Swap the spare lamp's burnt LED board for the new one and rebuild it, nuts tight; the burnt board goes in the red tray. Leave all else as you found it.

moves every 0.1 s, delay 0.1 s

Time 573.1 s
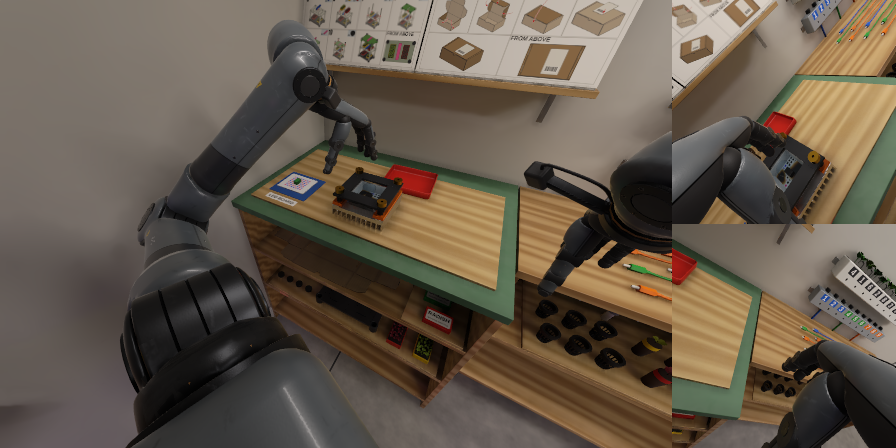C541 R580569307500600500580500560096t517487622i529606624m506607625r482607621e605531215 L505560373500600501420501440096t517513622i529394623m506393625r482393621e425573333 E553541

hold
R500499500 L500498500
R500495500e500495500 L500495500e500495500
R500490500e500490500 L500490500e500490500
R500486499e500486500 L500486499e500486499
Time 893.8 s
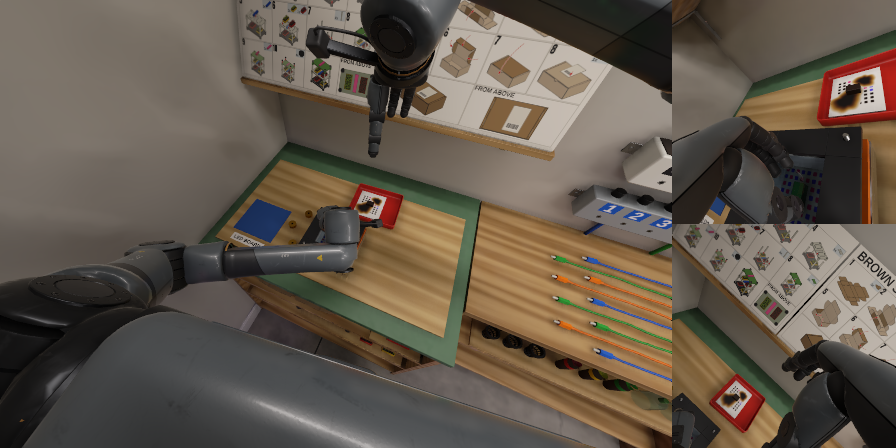C555 R516564345499600500527500596096t517487622i529606623m506607625r482607621e592526286 L496654348500600500531500405031t517477624i526430625m506429625r486458557e419605293 E516556

Le511520473
L500500500
hold
hold
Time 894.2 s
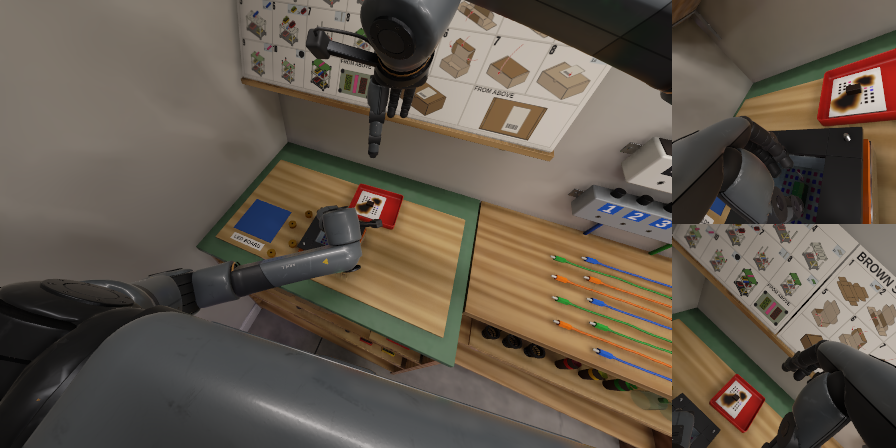C555 R516564345500600500527500596096t517487622i529606623m506607625r482607621e592527286 L496655349500600500531500405031t517477624i526430625m506429625r486458557e422610286 E516556

hold
Lt503475493i499512497m500514495
Lt501489498i500505499m500506498
L500498500t500501500i500499500m500499500
L500496500t500501500i500499500
L500488500500500499500t500501500i500498500m500498500
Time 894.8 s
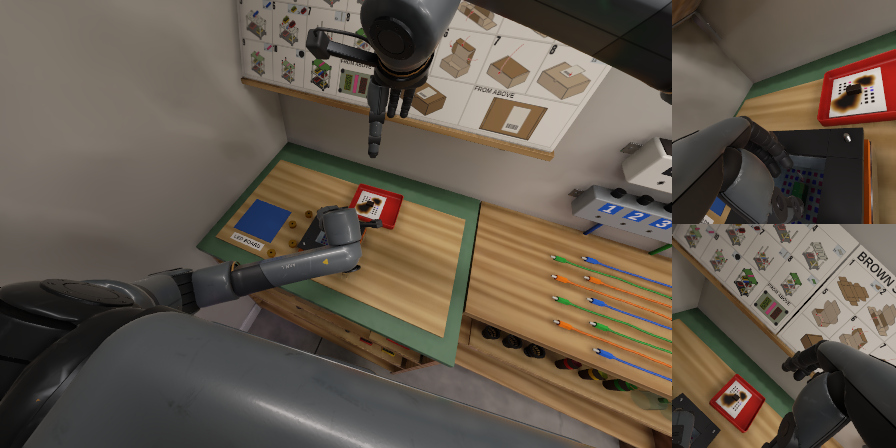C555 R516564345500600500527500596096t517487622i529606623m506607625r482607621e592527286 L496654349500600500531500405035t517479624i526429625m506428625r486458557e422610286 E516556

L499479500500501499500t500501500i500498500m500498500
L497475502500505500500t500505500i500495500m500495500r500501503
L494477508500511500500t500506500i501494500m500495500r500501505
L486486518500523500500r500501505
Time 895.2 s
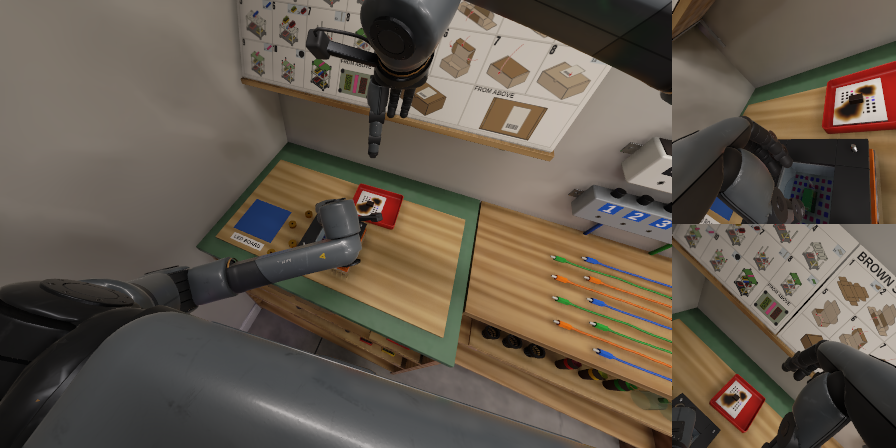C555 R516564345499600500527500596096t517487622i529606623m506607625r482607621e592527286 L495645350500600500525500403041t517482624i526425625m506424625r487458559e418608288 E516556

L479497527500535500500t500502500r500501506
L475502531500542500500r500501505e452461507
L474504532500544499500e458455510
L475504532500544499500e468453514
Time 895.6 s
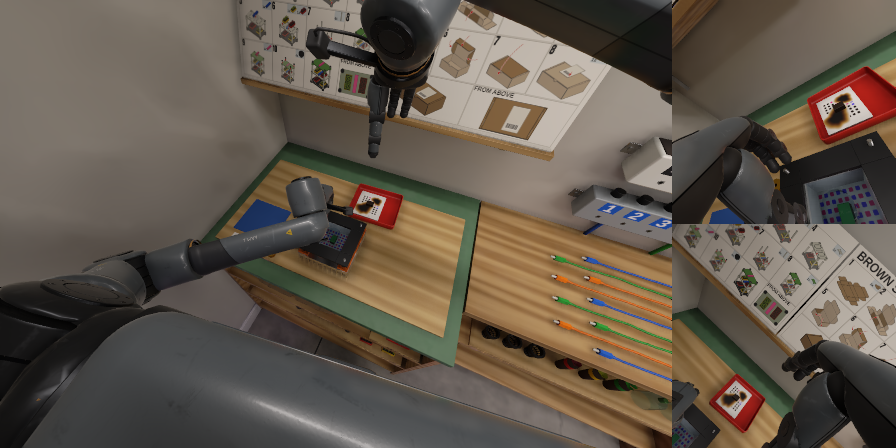C555 R516564345499600500527500596096t517487622i529606623m506607625r482607621e592526286 L486644361499600500472499404047t516486624i526422625m506421625r487460566e400592291 E516556

L476505531500543499500
L478513529500538499500
L481524525500531499500
L487534517500520499500
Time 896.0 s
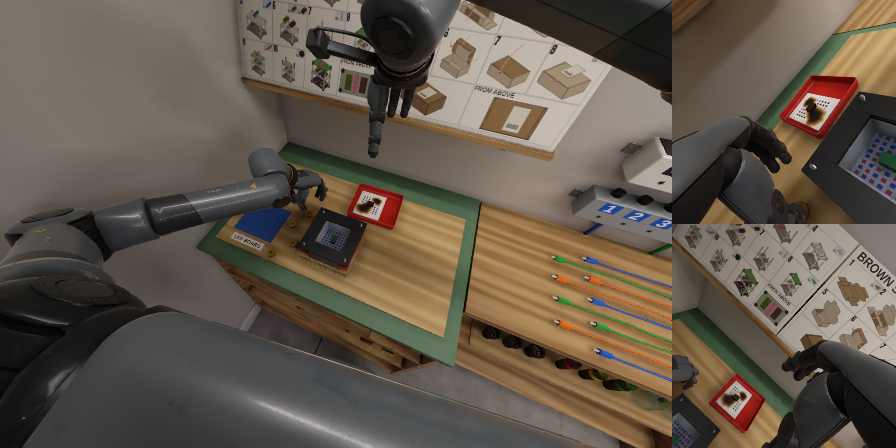C555 R516564345500600500527500596096t517487622i529606623m506607625r482607621e592526286 L476648374499600499422499437047t516486624i526422625m506421625r487460566e396577301 E516556

L493539509501511499500
L496535504501506499500
L498525502500504500500
L500512500
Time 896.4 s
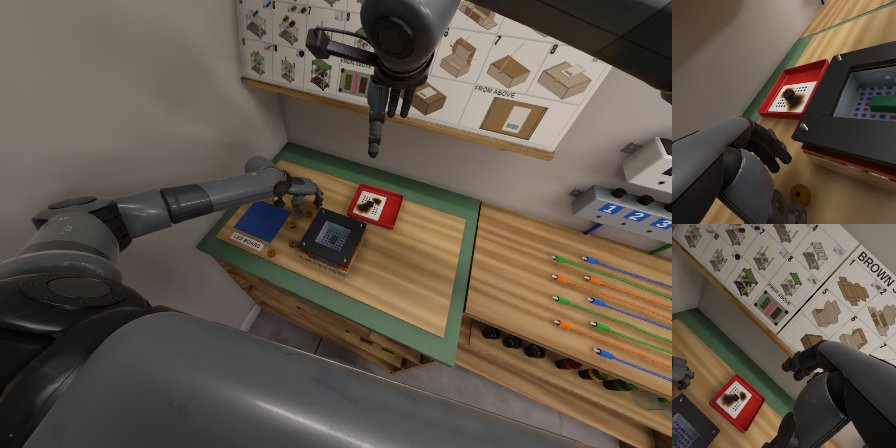C555 R516564345500600500527500596096t517487622i529606623m506607625r482607621e592526286 L473662378501600500413501450047t516486624i526422625m506421625r487460566e401580303 E516556

L500504500
hold
hold
Lt500496500i500503500m500503500
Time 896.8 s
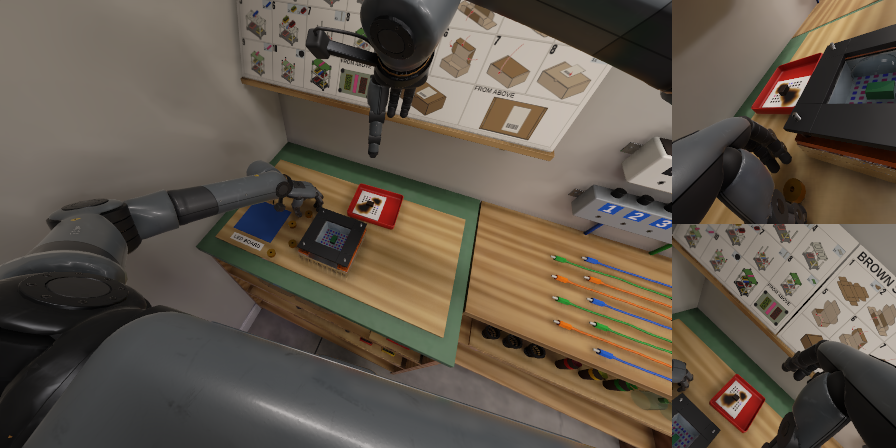C555 R516564345500600500527500596096t517487622i529606623m506607625r482607621e592526286 L472666378500600500413500452047t516485624i526422625m506422625r487460566e402582303 E516556

L500500501501500500500i500502500m500502500
L500501501t501487498i500506499m500506498r500500498
L500503501t500499500i500501500m500501500r500500501
L499505500t501490498i500506499m500506499r500500499
L500505500t500503501i500500501m500500501r500500501
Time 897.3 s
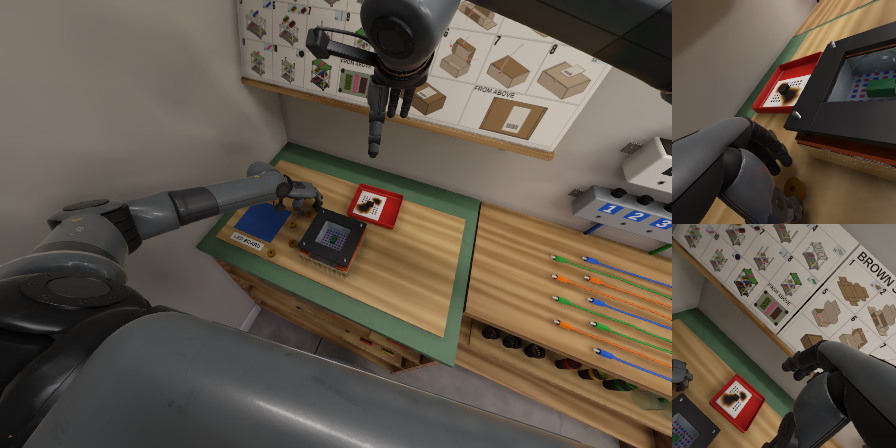C555 R516564345500600500527500596096t517487622i529606623m506607625r482607621e592526286 L472667379500600500413500452036t517478623i526426624m506426624r487460566e403583303 E516556

L501505500i500499500
L501505500
L500505500
L499505500
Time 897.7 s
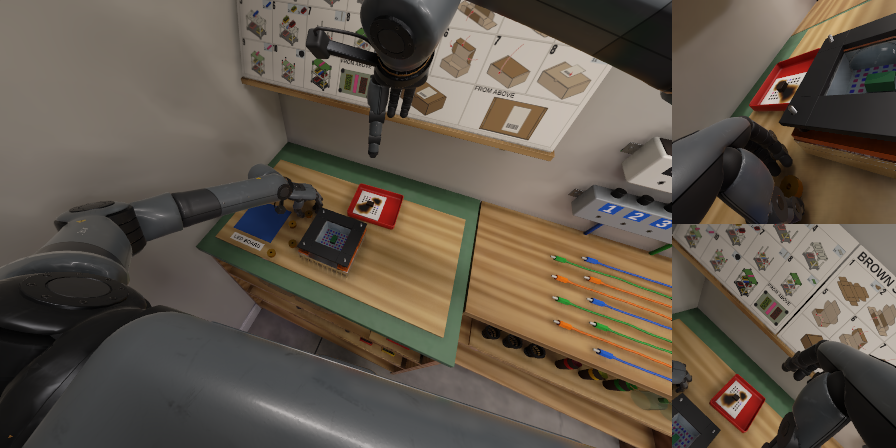C555 R516564345500600500527500596096t517487622i529606623m506607625r482607621e592526286 L472669379500600500412500452037t517479624i526426624m506426625r487460566e404584303 E516556

L500505500
L500505500
L500505500
L500500500
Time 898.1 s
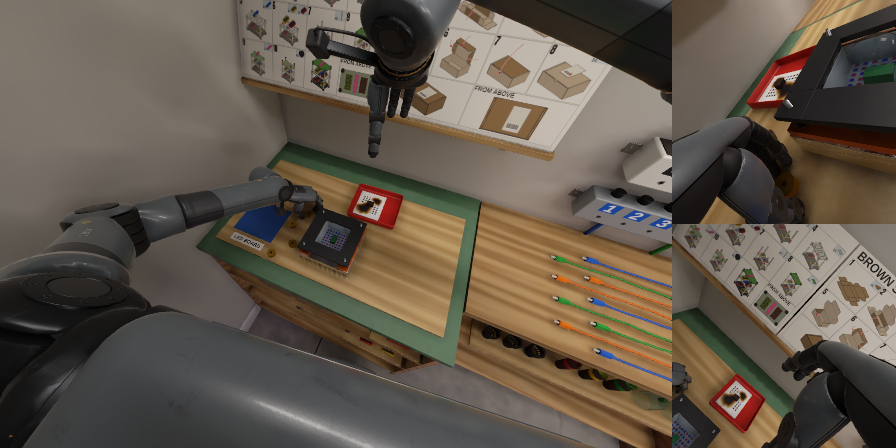C555 R516564345500600500527500596096t517487622i529606623m506607625r482607621e592526286 L472671379500600500413500452037t517480624i526426624m506426625r487460566e405585304 E516556

hold
hold
hold
Lt499500499
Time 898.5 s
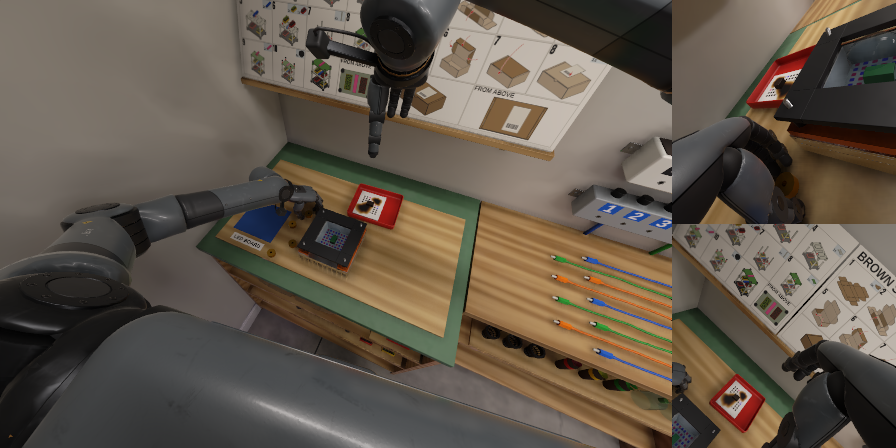C555 R516564345500600500527500596096t517487622i529606623m506607625r482607621e592526286 L472671379500600500413500452038t517480624i526426624m506426625r487460566e405585303 E516556

hold
Lt499498500m500502500
Lt500492500i499506500m500507500
Lt500489500i499511500m500511500
Lt500495500i499510500m500506500
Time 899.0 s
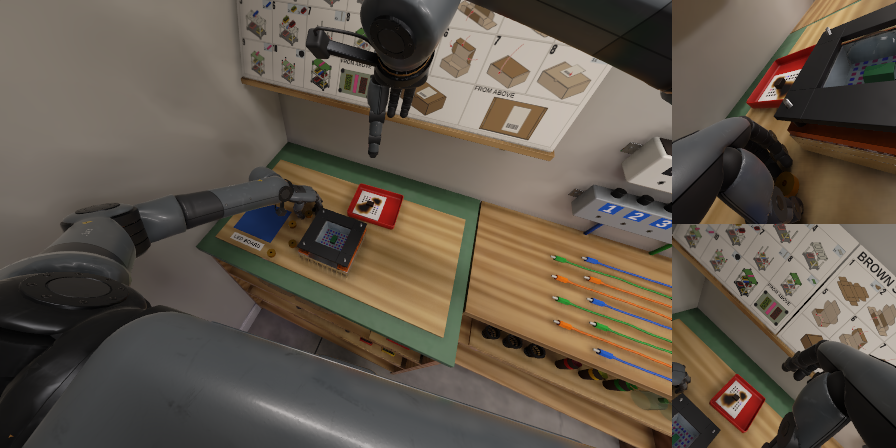C555 R516564345500600500527500596096t517487622i529606623m506607625r482607621e592526286 L472671379500600500413500452025t516474624i525431625m506433625r487460566e405585303 E516556

Lt500497500i500505500m500505500
Lt501497499i500501500m500503499
Lt501489497i500503499m500506498r500500498
Lt502481494i499507497m500509496r500500497
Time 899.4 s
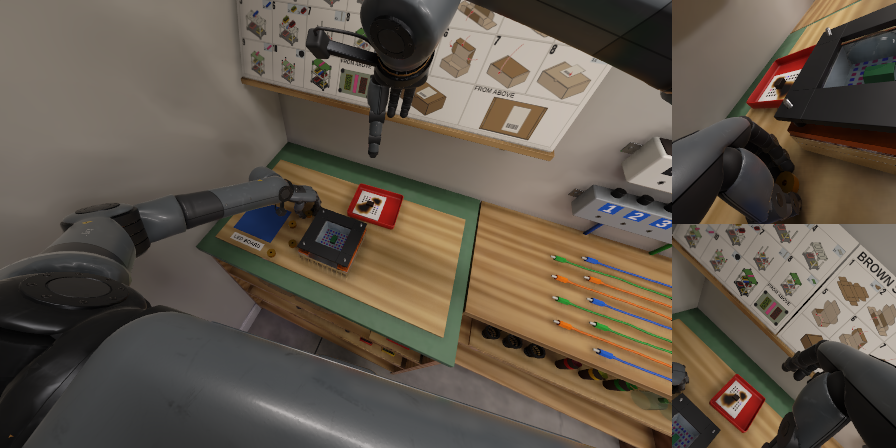C555 R516564345500600500527500596096t517487622i529606623m506607625r482607621e592526286 L472671379500600500413500452021t517472623i525435625m506436625r487460566e405585303 E516556

L500500499t502481494i499508497r500500497
Li499509498m500511496r500500497
Li499509498r500500497
Lt501483495r500500497
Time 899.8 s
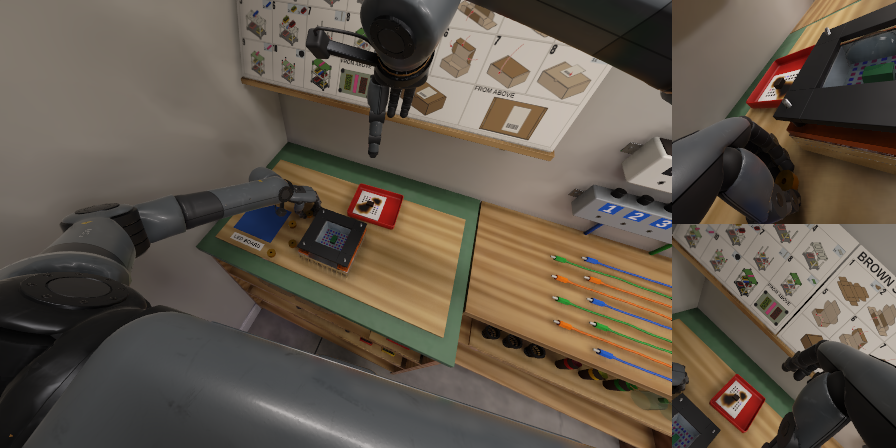C555 R516564345500600500527500596096t517487622i529606623m506607625r482607621e592526286 L472671379500600500413500452018t517471623i525435625m506436625r487460562e405585303 E516556

Lm500510496r500500497
L500499500
L500498500r500499498
L500492500
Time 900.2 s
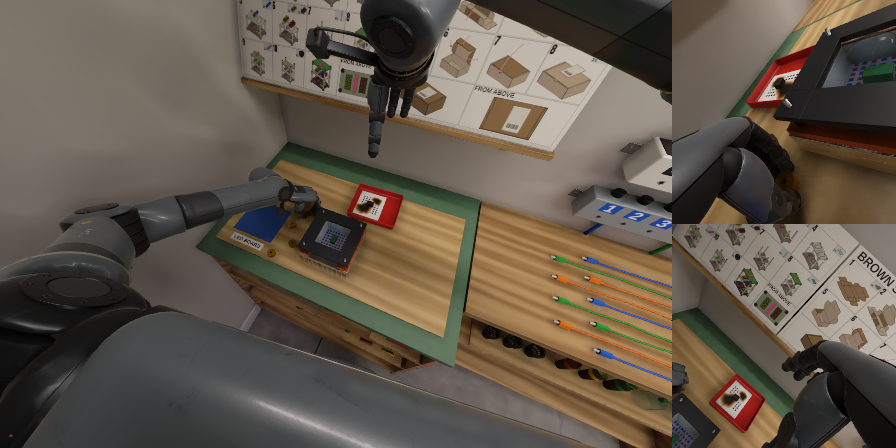C555 R516564345500600500527500596096t517487622i529606623m506607625r482607621e592526286 L472671379500600500413500452018t517471623i525435625m506436625r487459559e404584303 E516556

L500484500500499500500
L502476499500497500500r500499499
L504470497500494500500
L507463496500491500500
